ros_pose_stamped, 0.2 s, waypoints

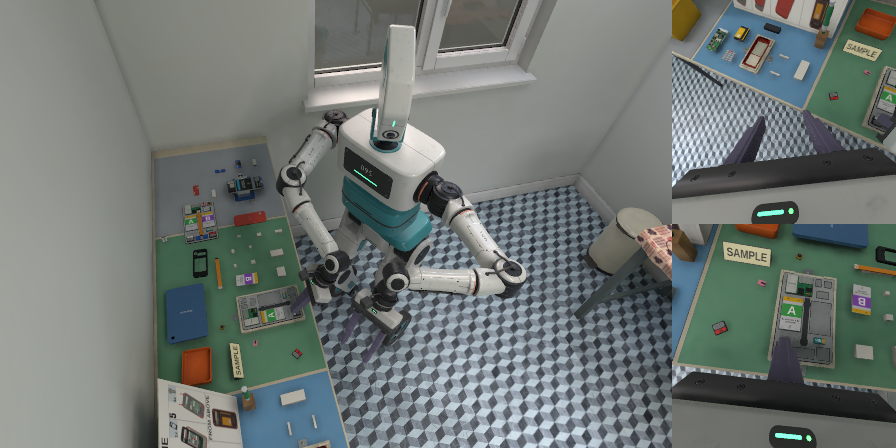R 529 77 864, 44 -25 -86, -49 -87 0, 0. L 527 336 982, 50 3 -87, 7 -100 0, 70. Base. Camera 950 604 2122, -47 -42 -77, -71 71 5
right_pose: {position: {x: 0.5295, y: 0.0766, z: 0.8638}, orientation: {x: 0.933, y: -0.245, z: 0.256, w: 0.066}}
right_gripper: {position: 0.0000}
left_pose: {position: {x: 0.5271, y: 0.3364, z: 0.9821}, orientation: {x: -0.966, y: -0.033, z: -0.258, w: 0.009}}
left_gripper: {position: 0.0700}
base: {forward: 0.0000, left: 0.0000, turn_left: 0.000}

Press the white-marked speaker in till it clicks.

right_pose: {position: {x: 0.5304, y: 0.0768, z: 0.8597}, orientation: {x: 0.933, y: -0.245, z: 0.256, w: 0.065}}
right_gripper: {position: 0.0001}
